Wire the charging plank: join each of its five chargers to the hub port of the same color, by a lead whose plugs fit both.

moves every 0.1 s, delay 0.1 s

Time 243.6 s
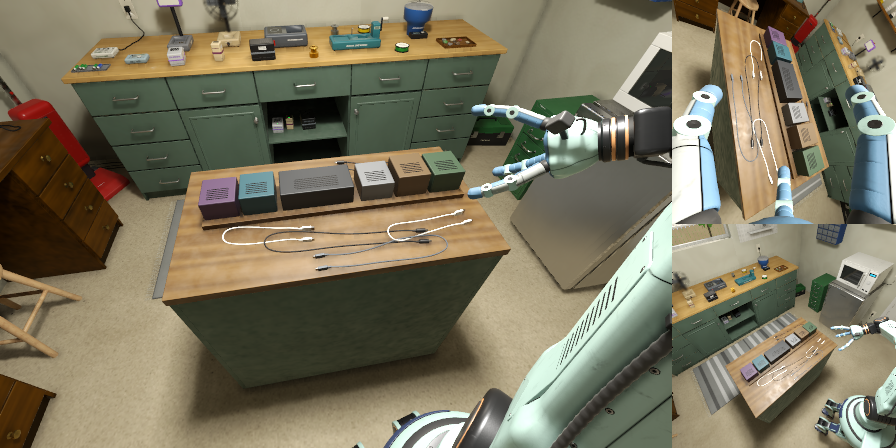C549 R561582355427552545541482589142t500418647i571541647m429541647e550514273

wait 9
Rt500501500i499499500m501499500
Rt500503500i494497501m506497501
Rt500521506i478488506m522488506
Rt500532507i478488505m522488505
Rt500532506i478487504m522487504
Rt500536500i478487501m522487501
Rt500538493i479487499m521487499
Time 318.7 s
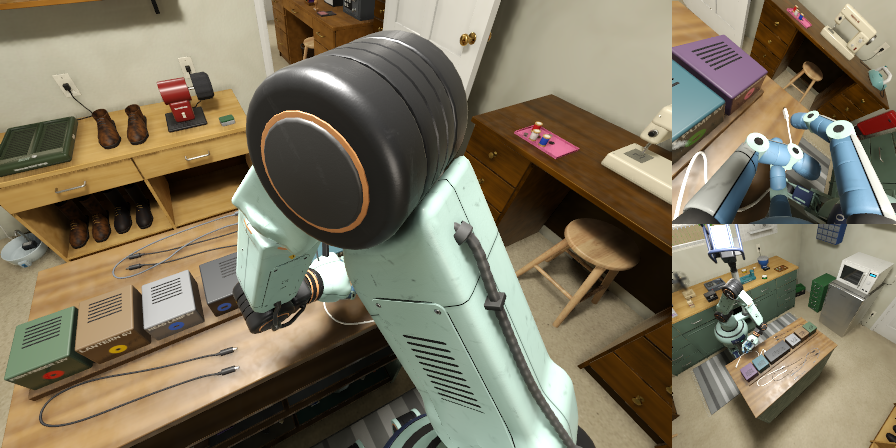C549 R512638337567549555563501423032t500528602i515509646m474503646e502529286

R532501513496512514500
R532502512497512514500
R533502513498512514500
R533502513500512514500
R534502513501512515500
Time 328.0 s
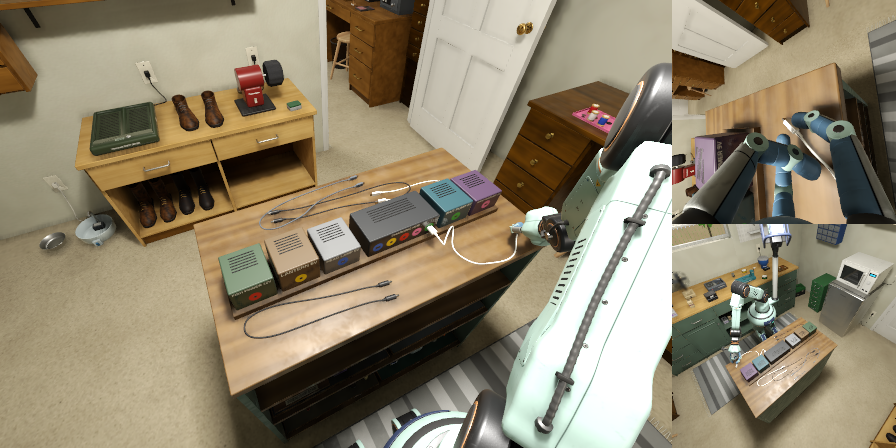C549 R628657385526567569476574438028t500528602i516509647m483509647e578542310

R497503503500499500500
R497503503
R497503502500499500500
R497503502
R498504502
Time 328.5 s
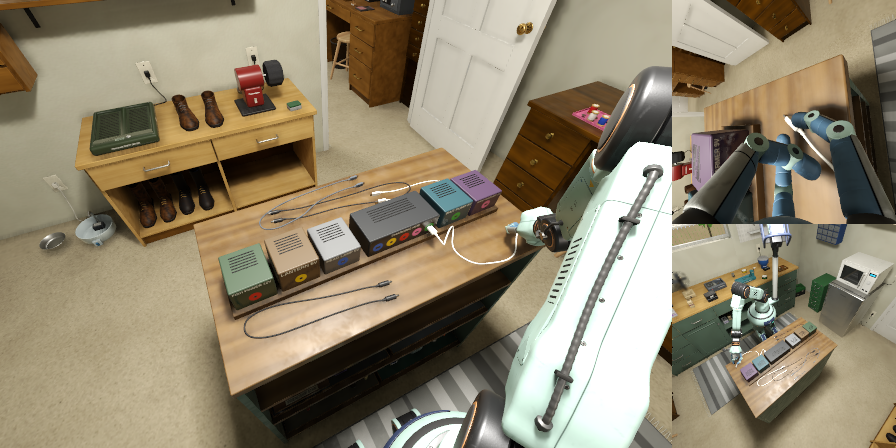C549 R626658387525567570477574437028t500528602i516509647m483509647e578543312

R498504502
R499505501
R499505500
R500505500
R500505501
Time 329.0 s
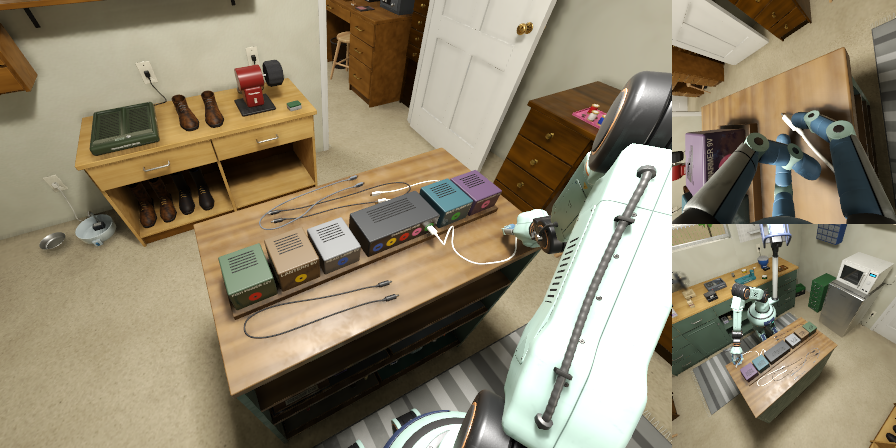C549 R626661387525567570477574437028t500528602i516509647m483509647e578545313

R501504502
R501504502
R500504501
R500504501
R501504502
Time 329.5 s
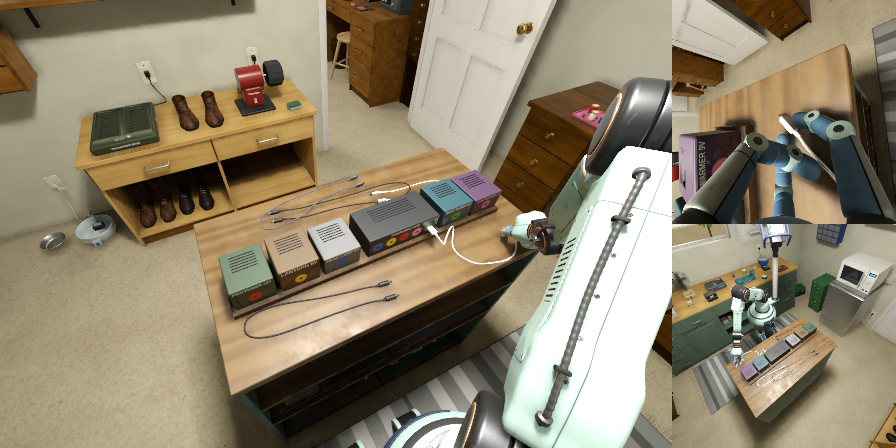C549 R626663388525567570477574437028t500528602i516509647m483509647e579547315

R501504502
R500504502i501501500m501501500
R500499500i501503500m501503499
Ri502505500m501505500
R500500500m500504500
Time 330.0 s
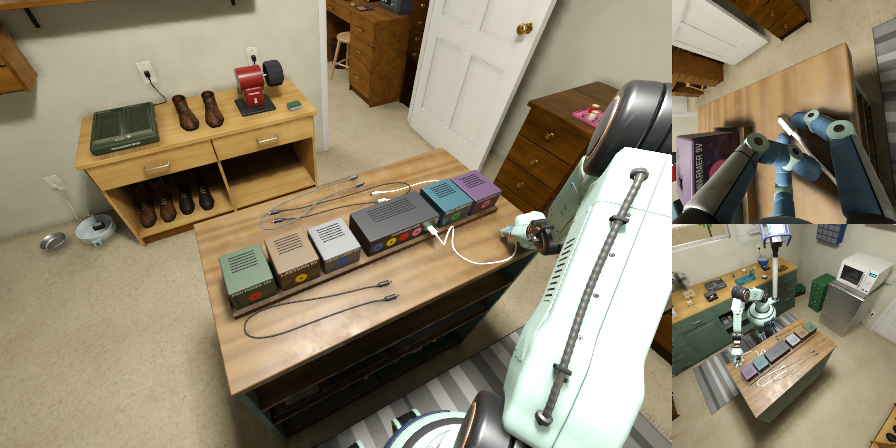C549 R626664389525567570477574437027t500528602i516510646m484510646e579547315

Ri501501501m499501501
Rm498500501
Ri500500502m497499502
R500501500i500500502m496499502
R500502500m496499502
R500503500m498501501
hold
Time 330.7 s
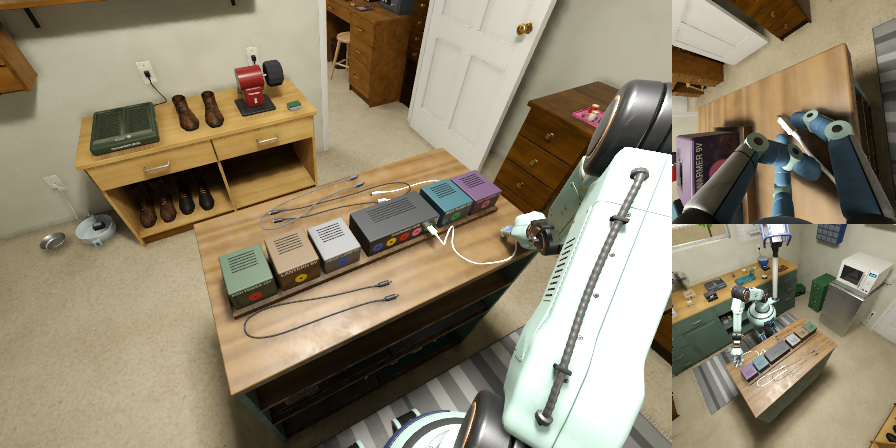C549 R626664389525567570477574437028t500528602i516508647m481508648e579547315

R500502501
hold
hold
Ri482492491m517493493
Ri481491490m518493492
Ri484492491
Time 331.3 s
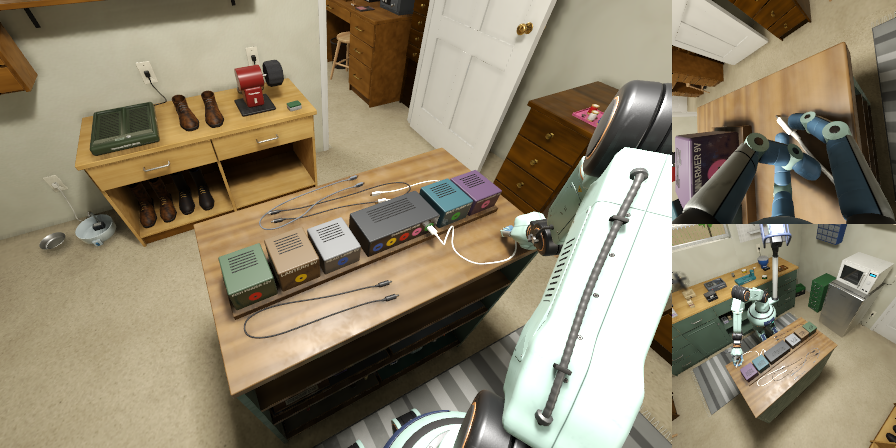C549 R626664389525567570477574437018t500528602i509505645m488505645e580548315

Ri490497494m511498495
Ri490499495
Ri490500495
hold
Rt500500498
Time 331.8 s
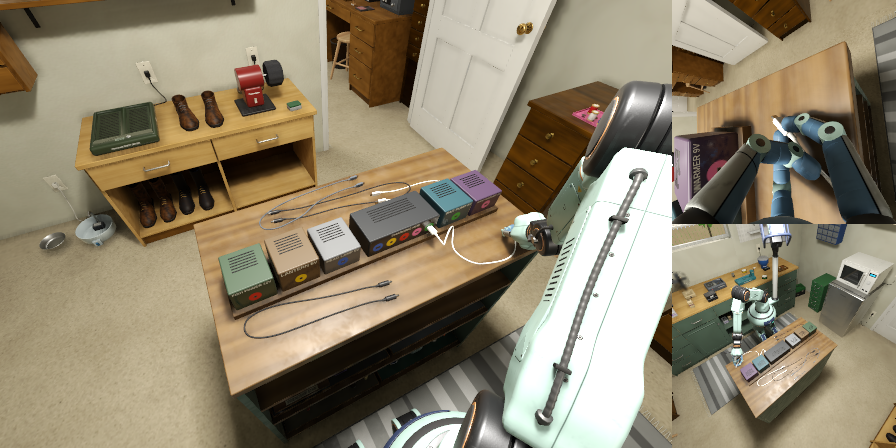C549 R626664389525567570477574437015t500528602i508501643m489502645e580548315

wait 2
Rt500500501i484494489m518494489
Ri484493488m519494488
Rt500500502i484494489
Ri483497490m517497490
Ri483499490m516499491
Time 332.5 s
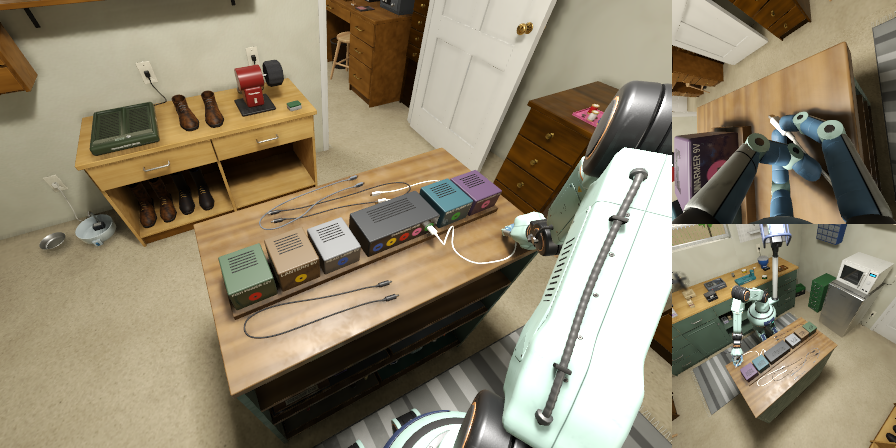C549 R626664389525567570477574437015t500528602i508498642m490499643e580548315

hold
Rt500500498
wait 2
R499479498497498497500
R497459496494496495500
R494457494490494493500
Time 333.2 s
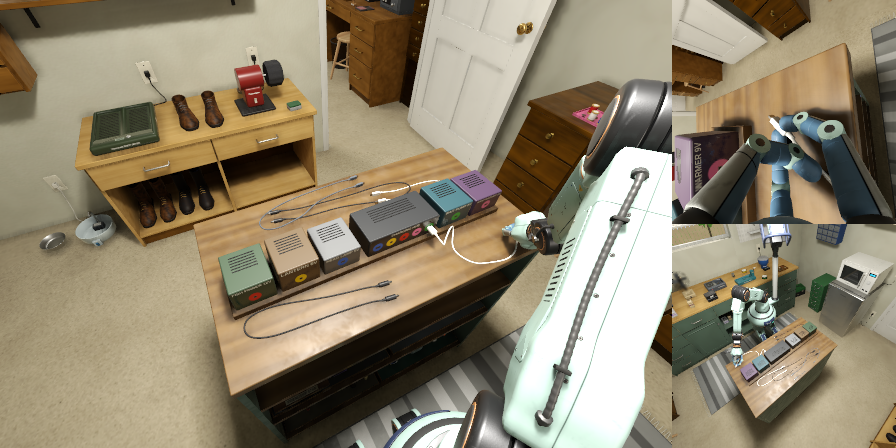C549 R626661388525568569479574436015t500528600i508498642m490499643e578545313

R493466493487494491500
R494473493486495490500
R494478493487496490500
R495484495490497491500
R497491497494498494500
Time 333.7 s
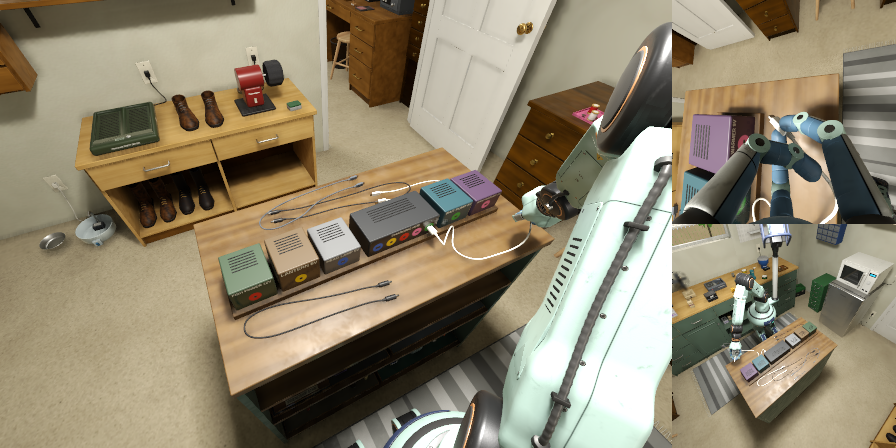C549 R623643384532577556497560420015t500528601i508498642m490499643e567531304

R499494499496499495500
R498494498495499496500
R496495497495498496500
R496494497495498494500
R496489496493498490500
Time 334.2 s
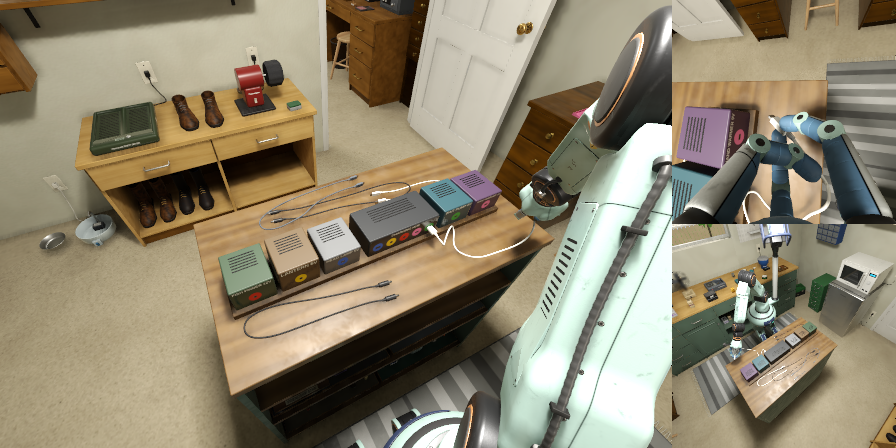C549 R621639382538578549505551414015t500528600i508498642m490499643e563529302

R495485495492498486500
R495484495491497484500
R494485495491497484500
R493487494492497483500
R491489494493496483500
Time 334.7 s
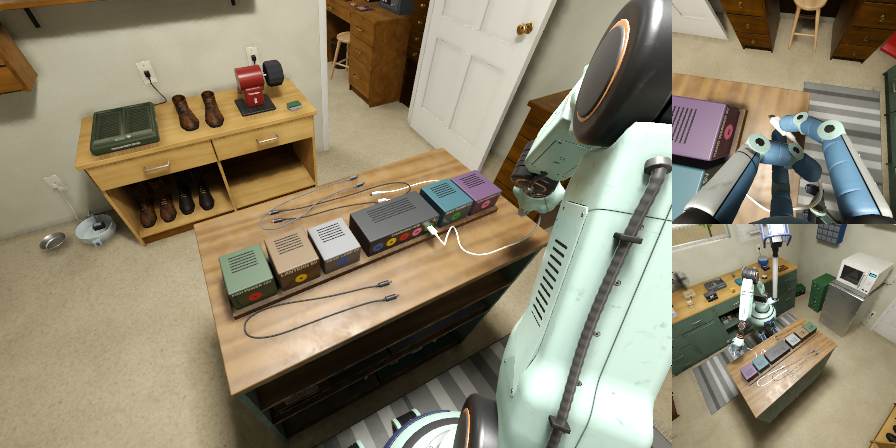C549 R619631379555573540520534408015t500528601i508498642m490499643e556526300

R489491495494495484500
R488494494494495484500
R487498495494494484500
R486502496494493484500
R486506497495492484500
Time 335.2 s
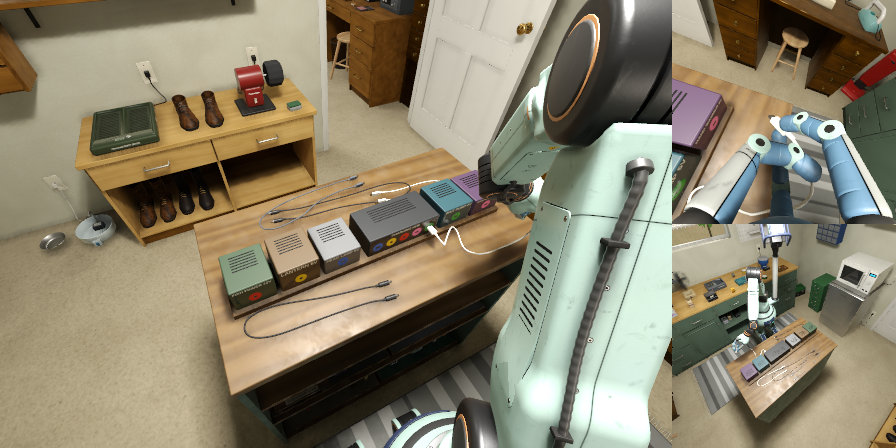C549 R614627376572558538537515408015t500528600i508498642m490499643e549525300

R487508497495492485500
R488510498496491485500
R488511498497490485500
R487512498498489486500
R487512498499488487500
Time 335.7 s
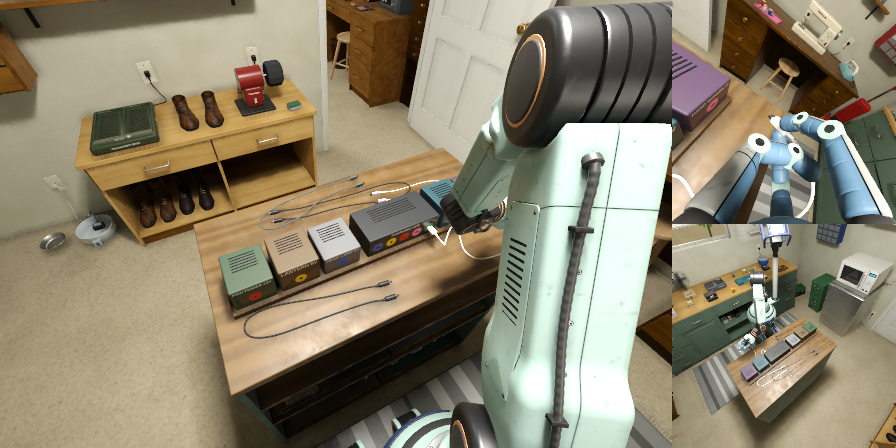C549 R606631375580538547553494415015t500528601i508498642m490499643e546531307

R487513499500486488500
R487514499501485489500
R486515498503485491500
R484516497504484493500
R484517498505483496500
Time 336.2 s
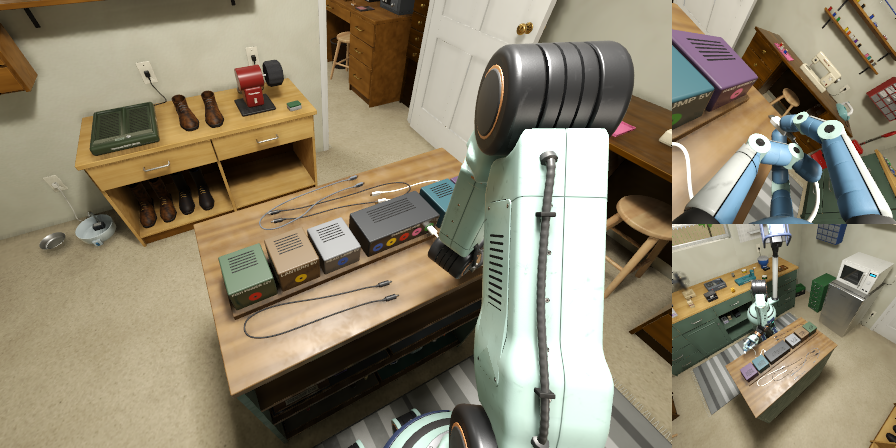C549 R599638375571520567570481431015t500528600i508498642m490499643e546540318

R483518499507483499500
R483519500508483502500
R484522502508484504500
R485527505509485505500
R489525507508488505500
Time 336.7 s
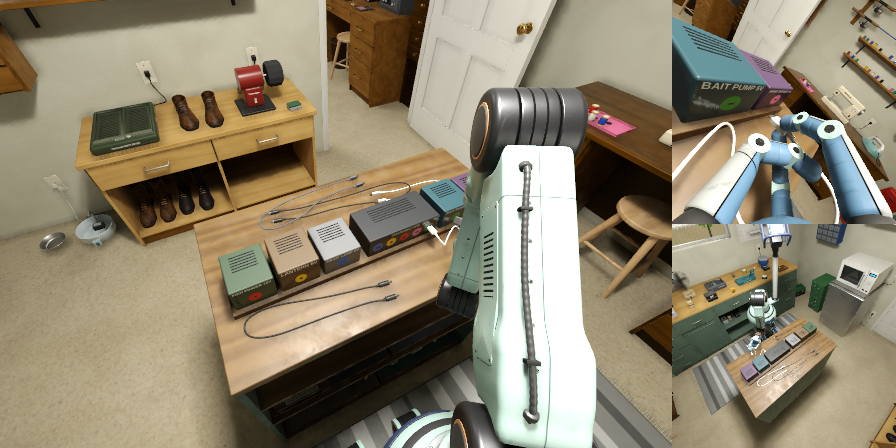C549 R588648375547510588588488454015t500528601i508498642m490499643e553556330

R494515505
R498504502501498501500
R500500500
hold
R500500501
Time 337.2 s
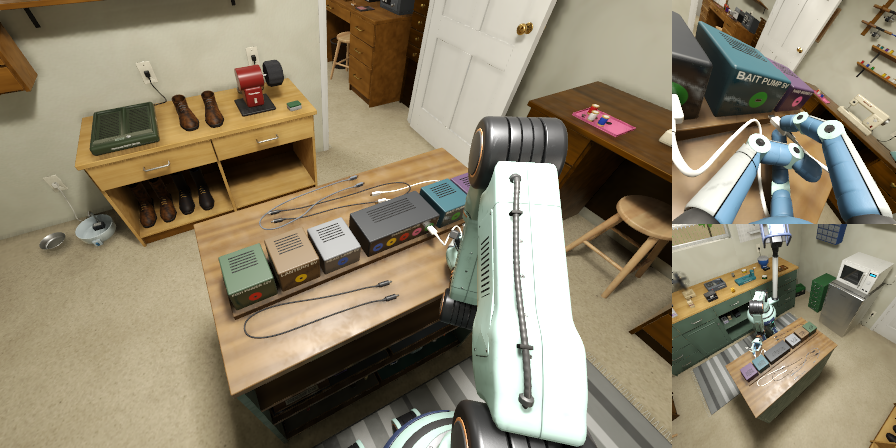C549 R585655377537505593593496464015t500528600i508498642m490499643e558567335

R499499503500500501500
R497499504501500502500
R497499504501500502500
R497499504500500502500
R497499504500500502500
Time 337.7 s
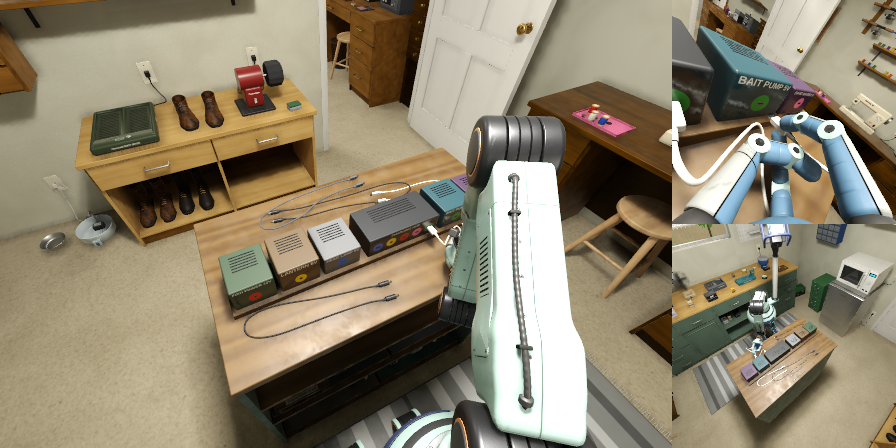C549 R584654379536505593593498464015t500528601i508498642m490499643e556566334

R497500504501500502500
R497500504501500502500
R497499504500500502500
R497499504500500502500
R497500504501500502500
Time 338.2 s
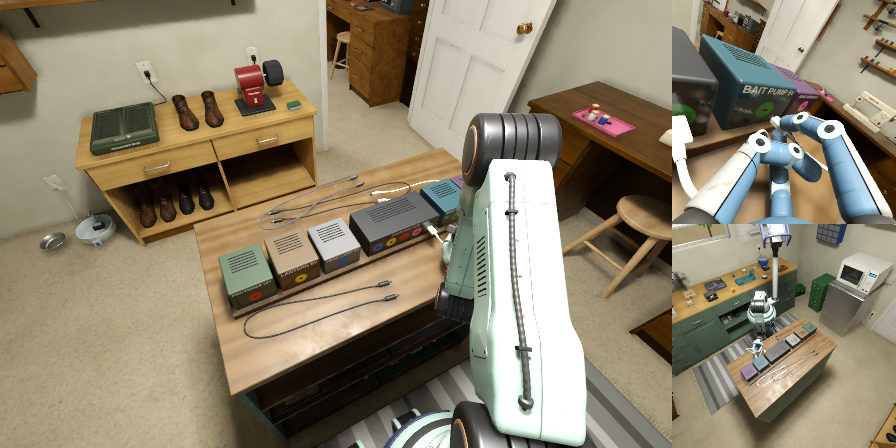C549 R582654381536506593593502464015t500528600i508498642m490499643e554565334

R498500504
R499500504
R500501504
R501502504
R501503503
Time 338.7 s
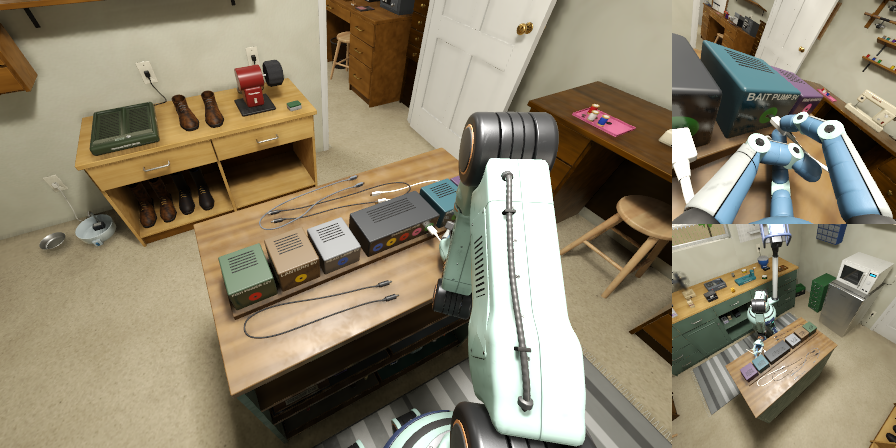C549 R581654383536506593593504464015t500528601i508498642m490499643e553565334

R501502503
R501501502
R501501501
R501501501
R501501502
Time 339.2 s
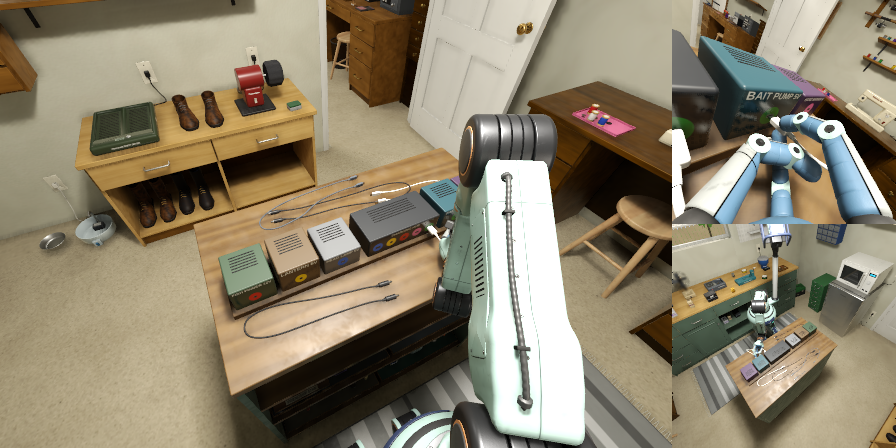C549 R582655385536506593593504464015t500528600i508498642m490499643e554566335

R501501502
R501501502
R501501503
R501502503
R500500500
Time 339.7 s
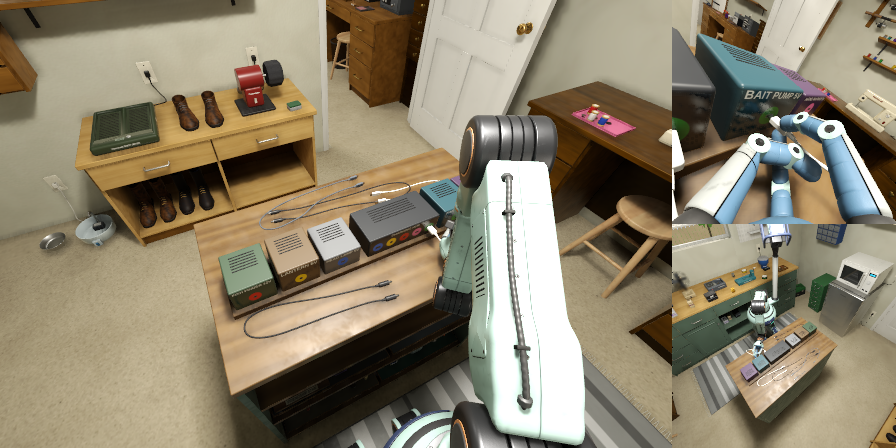C549 R583655386536506593593504464015t500528601i508498642m490499642e554566335

hold
hold
hold
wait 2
R498499500
R497499500499499500500
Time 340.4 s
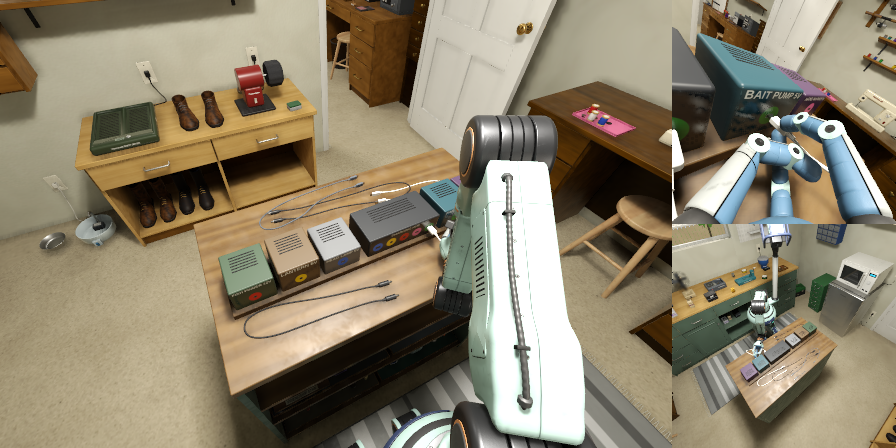C549 R583655385536506593593504464015t500528600i508499642m490499642e554566335

R497499500
R498499500500500500500
R499500501
R500501501
R501501501
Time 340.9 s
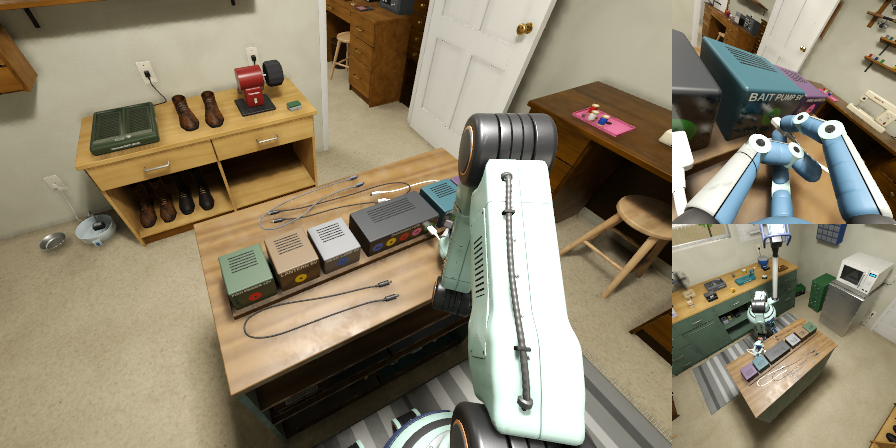C549 R581655385536506593593503464015t500528600i508499642m490500643e553565334

R502500502
hold
R499499501
R497499500
R495500500
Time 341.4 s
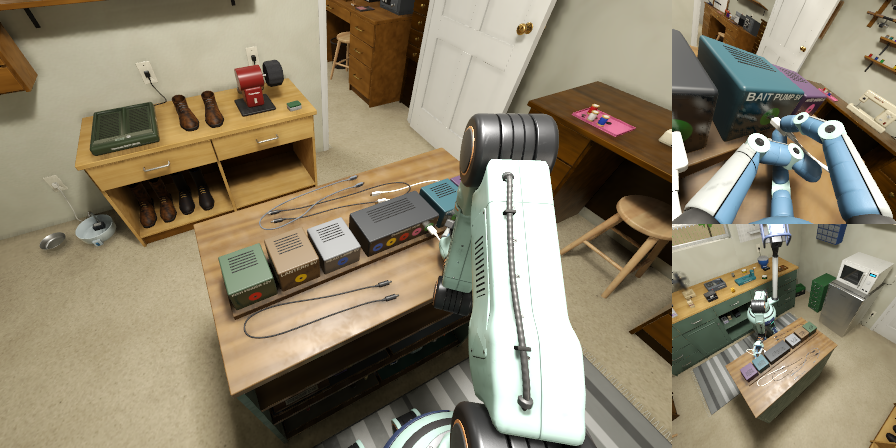C549 R582655385535506593593504464015t500528600i508499642m490500643e554565334

hold
R498501501
R501501503
R503501504
R502501504
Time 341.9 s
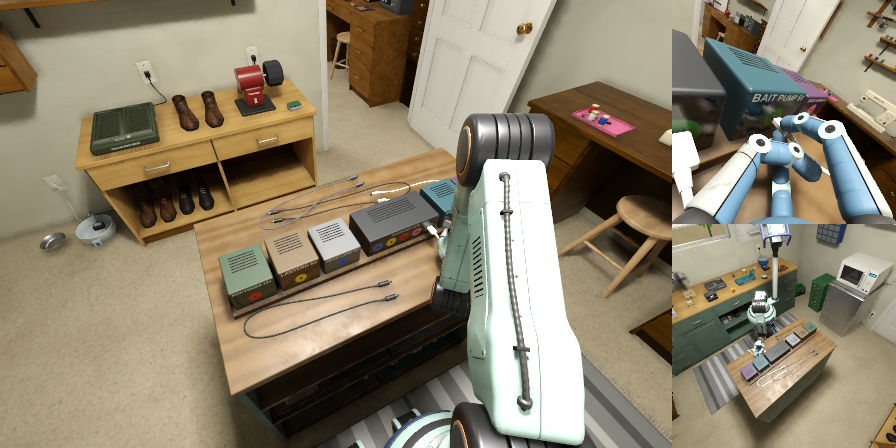C549 R581655385536506593593504464015t500528600i508499642m490500643e553566335

R499501503
R496501502
R495500502
hold
R500500503
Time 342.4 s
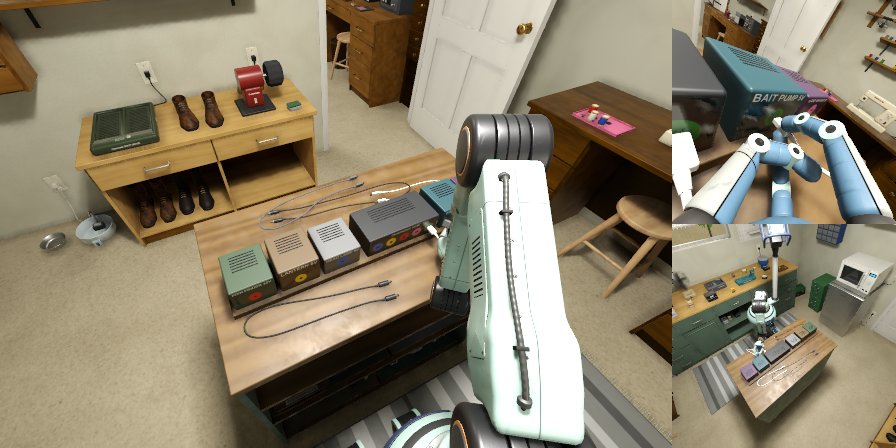C549 R580655386536506593593504464015t500528600i508500642m490501643e552566335

hold
hold
hold
R498500503
R497500504
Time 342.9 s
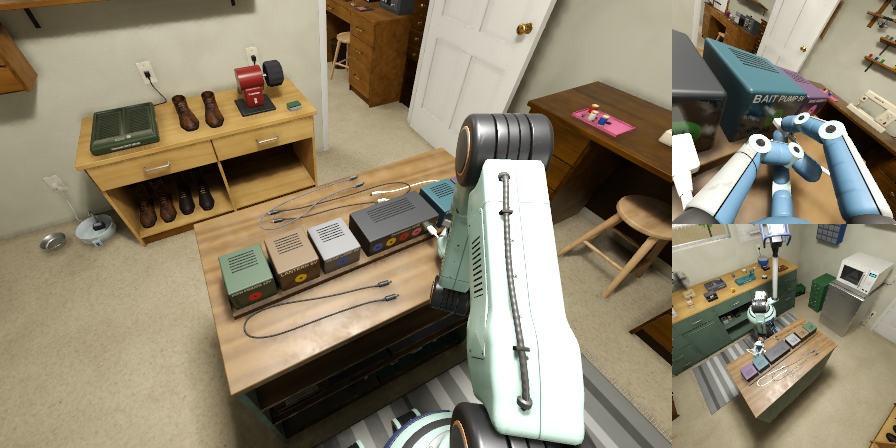C549 R581655386536506593593504464015t500528600i508500642m490501643e552566335

R499501505
R502501506
R503501507
R501501506
R497501504
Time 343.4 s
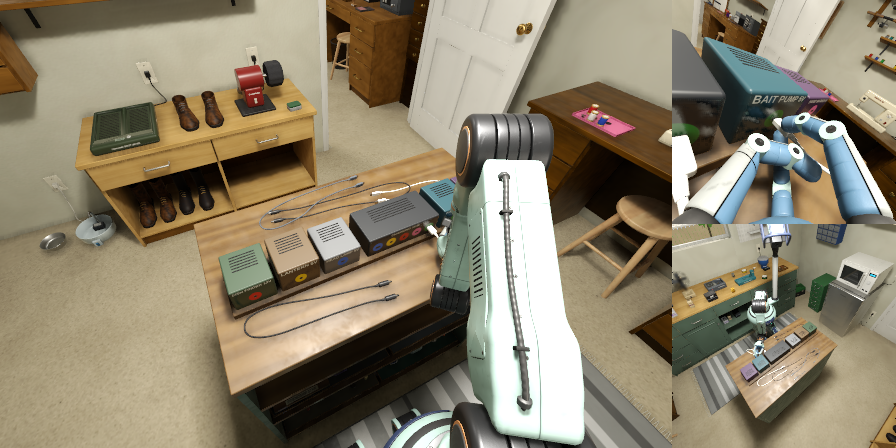C549 R581655387536506593593504464015t500528600i508500642m490501643e552566335

R495501503
R496500503
R498500504
R501500505
R503499507
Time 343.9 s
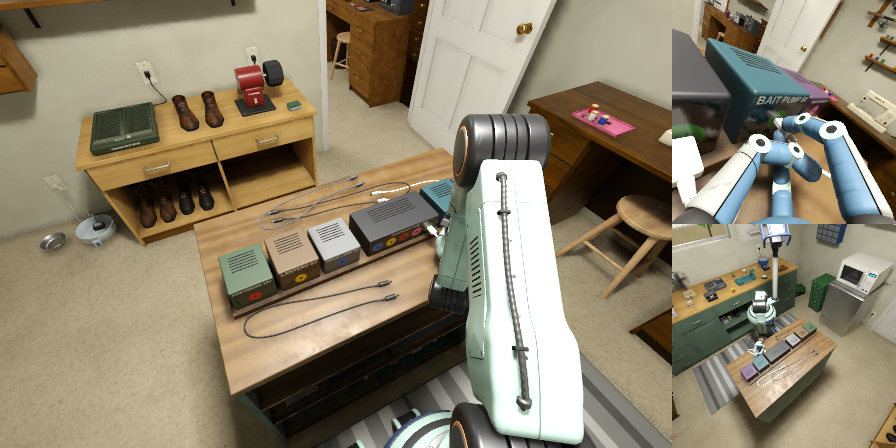C549 R580656387536506593593504464015t500528600i508501642m490501643e551566335

hold
hold
R497500504
R495500503
R497500504
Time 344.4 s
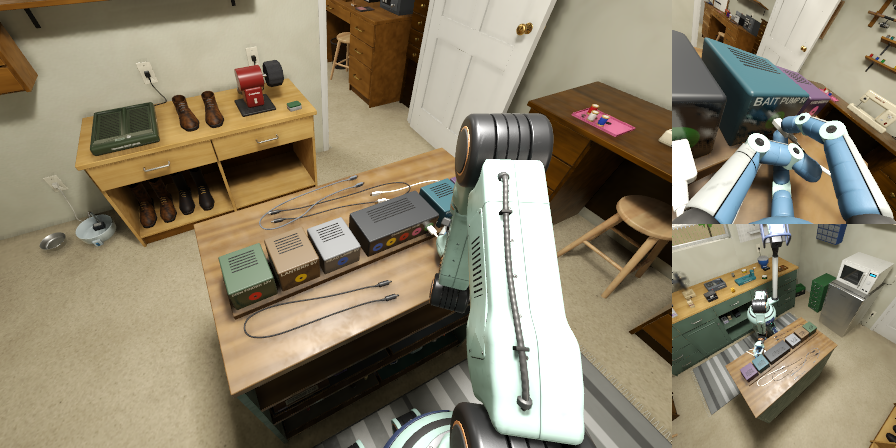C549 R580655387536507593593504464015t500528600i508501641m490501642e552566335

R500500505
R501500504
R501500502
hold
hold
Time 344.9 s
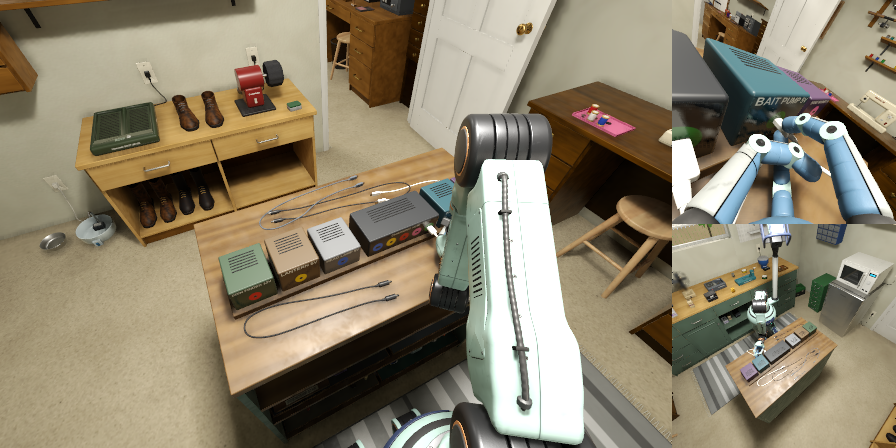C549 R580655387536507593593504464015t500528600i508501642m489502643e552566335

R501500500
R502500497
hold
R501500498
hold
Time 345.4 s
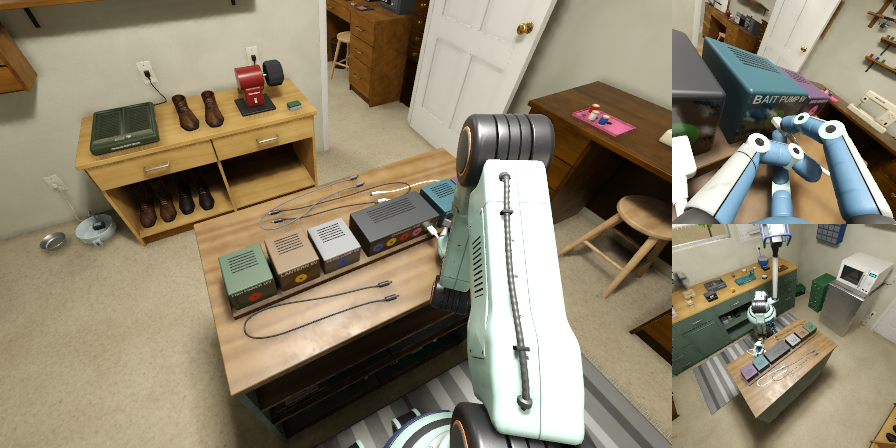C549 R581655386535506593593504464015t500528600i508499641m489500642e553566335

hold
Rt500500502i504503501m498503499
Rt500500501i510506501m491505499
Rt500500499i508506499
Rt500500499i509506500m491505498
Ri505505503m496505503
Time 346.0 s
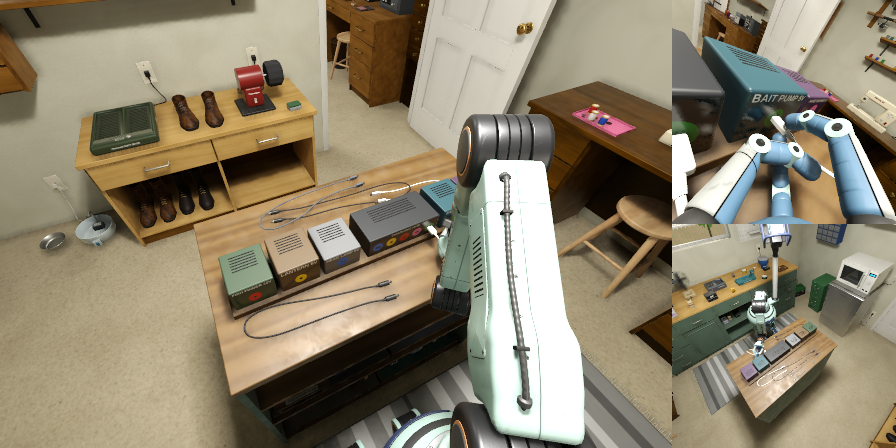C549 R581655386535506593593504464023t500528601i514503642m484503641e553566335

Rt500500501i501503505m500504505
Ri497502503m504503503
Rt500500502i496501502m503502503
hold
Rm500501502
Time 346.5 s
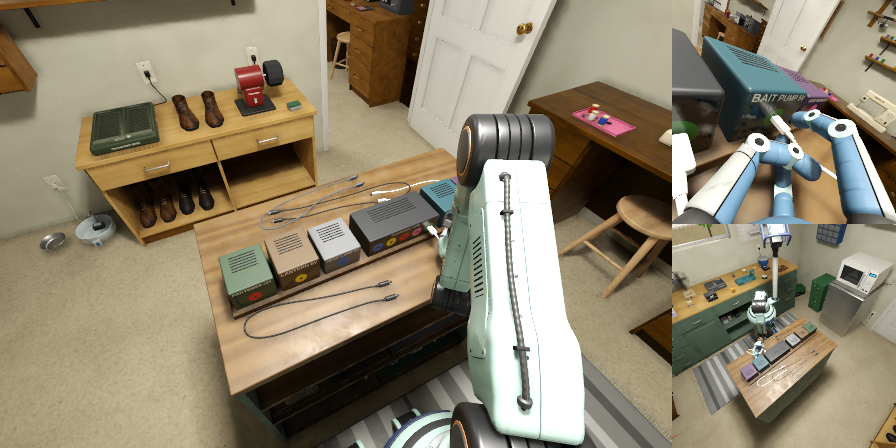C549 R581655386536507593593504464026t500528602i516508646m485507644e553566335

hold
hold
R491494481501502503500
R483485463502504506500
R482470470503506508500
R486456487504509510500
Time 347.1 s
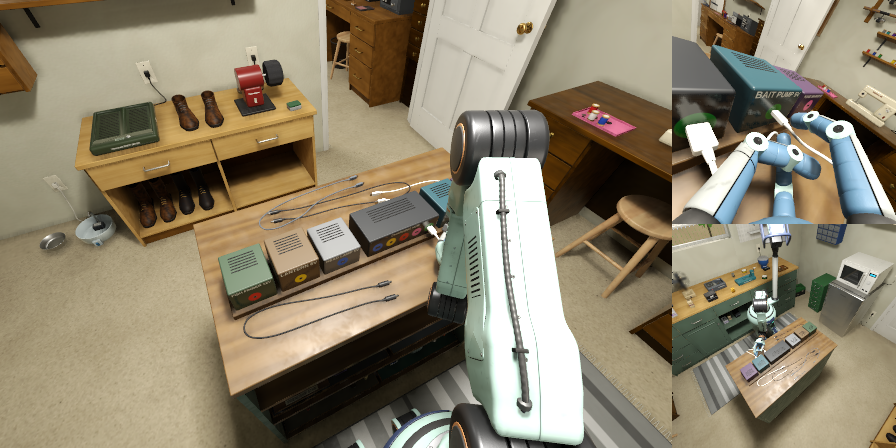C549 R577653378538507592592508462026t500528603i515509646m485508646e549563334

R489450499505510512500
R490449505505511514500
R490450509505512515500
R489455511505511514500
R483462517505511514500
